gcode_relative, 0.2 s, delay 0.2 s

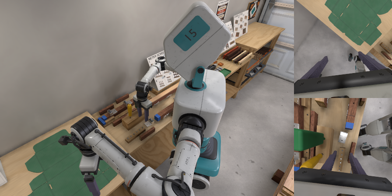R 365 -83 131, -1 -2 -100, -89 46 0, 53. L 346 455 358, 0 0 -100, 33 -94 0, 128. Base. Camera 63 718 1020, 25 -72 -64, -95 -32 -1

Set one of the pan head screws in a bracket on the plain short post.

T1 G91 G1 X0.3 Y0.6 Z-4.0 A0.1 B-0.2 C0.0 S52.5
